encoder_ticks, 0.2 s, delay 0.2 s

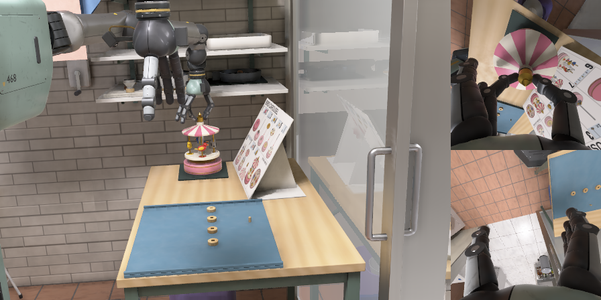R joints 139 30 -120 112 -72 37 77, 475 -152 443, 0 0 -100, 0 100 0, 126, tips 0 -75 145, 23 74 147, 0 74 147, -23 74 147. L joints 104 74 -128 37 -78 22 -94, 370 790 222, 0 -1 -100, 85 53 0, 19, tips 0 19 144, 23 -84 143, 0 -18 146, -23 -78 144. Torso joints 867. Base. Camera 703 -994 591, -13 95 -27, 99 12 -4
3629,2390,685,3323,1227,2471,2921,126,0,-75,145,23,74,147,0,74,147,-23,74,147,3235,2891,595,2469,1159,2297,978,19,0,19,144,23,-84,143,0,-18,146,-23,-78,144,867,0,0,2048

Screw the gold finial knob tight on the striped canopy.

3629,2390,685,3323,1228,2471,2921,126,0,-75,145,23,74,147,0,74,147,-23,74,147,3237,2890,594,2467,1157,2297,976,24,0,22,143,23,-85,142,0,-21,146,-23,-80,144,867,0,0,2048
